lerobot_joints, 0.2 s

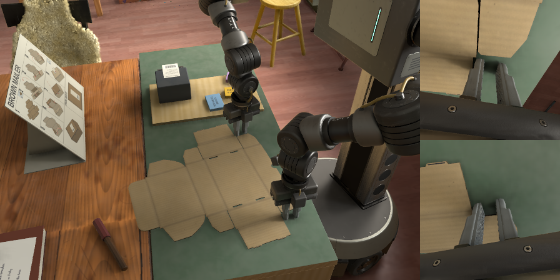R joints 90 6 -118 98 -65 -3 91, 444 -76 772, 0 -5 -100, -100 -1 0, 18. L joints 93 33 -125 101 -59 -4 53, 484 286 772, 1 4 -100, -97 23 0, 18. Torso joints 687. Base. Camera 927 797 1670, -28 -67 -69, -90 42 -4
{"right_j1.pos": 89.7, "right_j2.pos": 5.6, "right_j3.pos": -117.7, "right_j4.pos": 98.3, "right_j5.pos": -65.2, "right_j6.pos": -3.1, "right_j7.pos": 91.1, "right_grip.pos": 17, "left_j1.pos": 93.4, "left_j2.pos": 32.8, "left_j3.pos": -124.9, "left_j4.pos": 100.8, "left_j5.pos": -59.4, "left_j6.pos": -3.7, "left_j7.pos": 53.2, "left_grip.pos": 17, "t1.pos": 687.2, "forward.pos": 0.0, "left.pos": 0.0, "turn_left.pos": 0.0}

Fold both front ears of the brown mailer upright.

{"right_j1.pos": 89.5, "right_j2.pos": 4.3, "right_j3.pos": -117.5, "right_j4.pos": 97.4, "right_j5.pos": -65.1, "right_j6.pos": -3.3, "right_j7.pos": 91.3, "right_grip.pos": 17, "left_j1.pos": 92.7, "left_j2.pos": 31.9, "left_j3.pos": -124.5, "left_j4.pos": 101.2, "left_j5.pos": -58.9, "left_j6.pos": -4.4, "left_j7.pos": 54.4, "left_grip.pos": 17, "t1.pos": 686.5, "forward.pos": 0.2, "left.pos": 0.0, "turn_left.pos": 0.0}
